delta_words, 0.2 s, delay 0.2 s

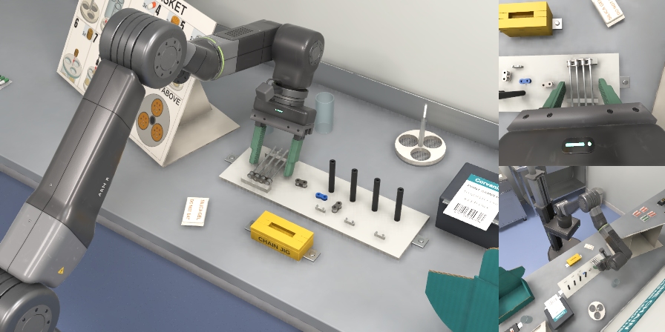R 8 1038 1179, -25 87 -42, -86 1 52, 64. Camera 1062, -2 66 75, 100 3 0

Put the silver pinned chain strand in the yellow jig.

R right 1 tipaway 0 close 33
